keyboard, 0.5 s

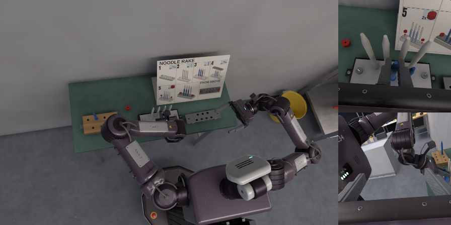R 411 977 327, -89 18 -42, -37 25 89, 110. L 156 1198 420, -16 67 73, 98 0 21, 11. Base. Camera 1334, 15 93 34, 99 -16 0

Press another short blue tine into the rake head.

L> f13 x11
